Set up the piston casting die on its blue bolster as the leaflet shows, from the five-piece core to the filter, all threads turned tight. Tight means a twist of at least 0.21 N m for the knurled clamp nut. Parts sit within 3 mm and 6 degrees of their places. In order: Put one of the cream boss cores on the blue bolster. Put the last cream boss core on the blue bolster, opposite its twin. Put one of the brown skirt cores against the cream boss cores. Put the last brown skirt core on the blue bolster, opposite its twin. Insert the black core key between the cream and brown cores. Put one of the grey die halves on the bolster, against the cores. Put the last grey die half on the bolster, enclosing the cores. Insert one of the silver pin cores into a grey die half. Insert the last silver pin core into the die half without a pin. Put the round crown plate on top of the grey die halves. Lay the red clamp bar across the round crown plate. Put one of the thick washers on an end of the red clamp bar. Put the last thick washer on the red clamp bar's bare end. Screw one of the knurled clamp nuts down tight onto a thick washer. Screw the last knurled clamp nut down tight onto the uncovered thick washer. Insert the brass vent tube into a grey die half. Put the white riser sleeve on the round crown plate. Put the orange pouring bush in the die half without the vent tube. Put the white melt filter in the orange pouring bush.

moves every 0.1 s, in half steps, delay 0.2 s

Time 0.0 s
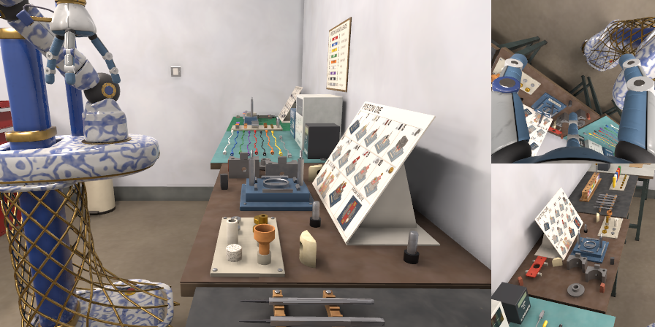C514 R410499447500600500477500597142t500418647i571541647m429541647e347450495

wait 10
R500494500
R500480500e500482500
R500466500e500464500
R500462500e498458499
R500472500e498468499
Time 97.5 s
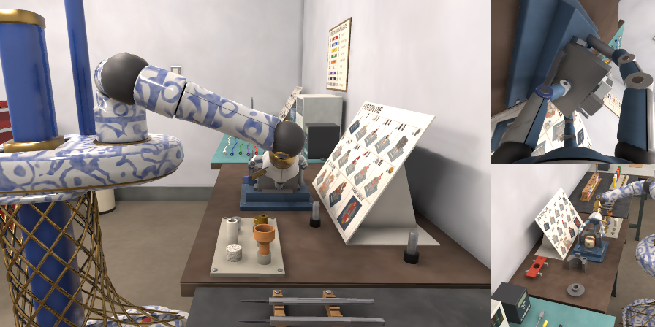C514 R522561471501554584501416554091t500491648i570528648m430529648e446500418

R500466473t500504500i497506499m502506499
R500452479t500506501i497507499m503507499
R499448483i498506499m502506499
R499464492i499504499
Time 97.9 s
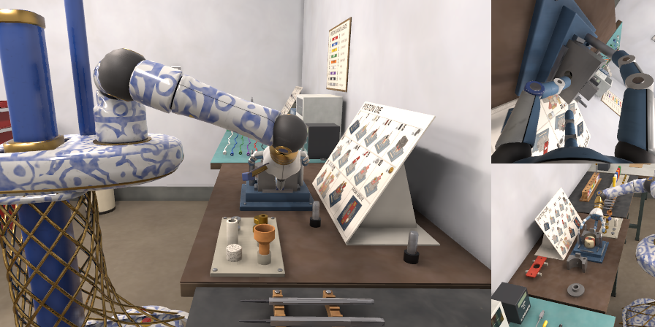C514 R522555464501554584501416554091t500489646i567532648m432533647e445496418

Rm501502500
R500498500i500502500
hold
hold
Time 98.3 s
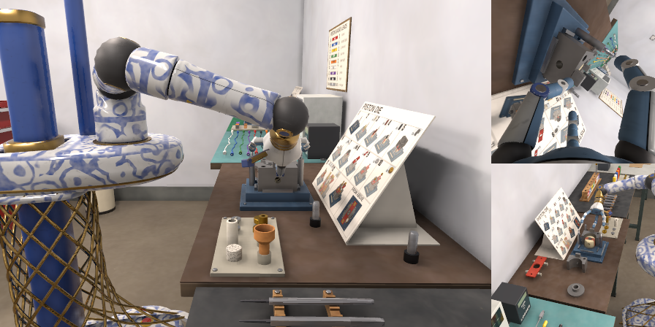C514 R522549463501554584501416554091t500492647i566537647m434538647e444493418

hold
R500502500
hold
R500502500
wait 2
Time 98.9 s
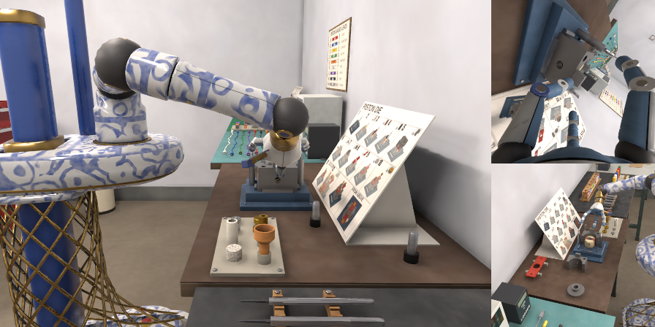C514 R522549463501554584501416554091t500492647i566538647m434538647e444494418

hold
R500482503
R502464507
R503450521494500500500
R506448539492500501500e498458506
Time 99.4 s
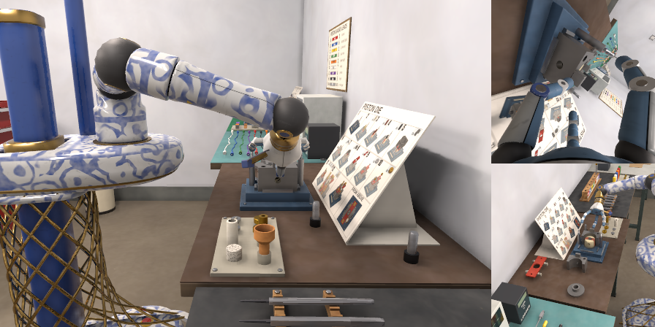C514 R522547463501554584501416554091t500492647i566538647m434538647e444491418

R510464567484500500500
R513490588479500500500
R516508601476500500500
R517518608473500500500
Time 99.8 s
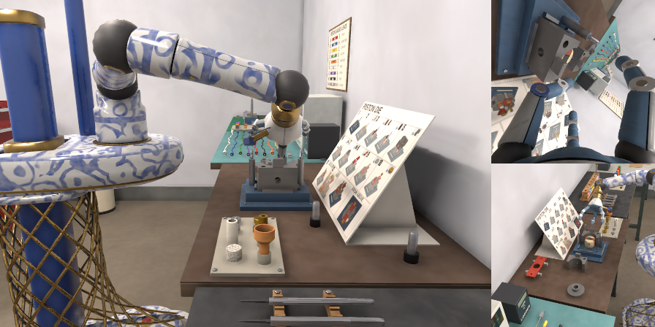C514 R523539474501561579501421561091t500492647i566538647m434538647e446481420

R516522609472500499500
R516522612472500499500
R515526608472500499500
R516532601473500498500
